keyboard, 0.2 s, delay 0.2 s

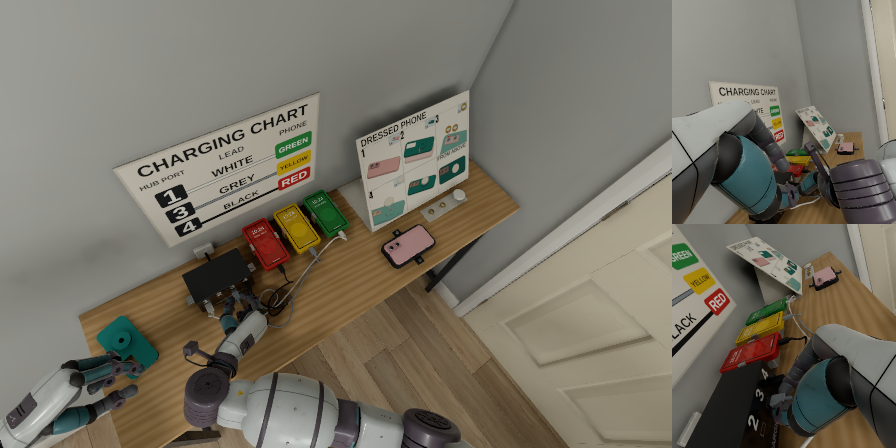R -173 880 280, -41 52 75, 90 9 43, 0, tips 22 46 153, 24 77 154, 9 56 78. L -307 711 75, 63 71 32, -25 58 -78, 8, tips 22 -37 153, 24 -78 155, 9 -54 93. Base. Camera 926, 8 86 51, 100 -9 0

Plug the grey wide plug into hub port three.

R> a1 w2 L> x1
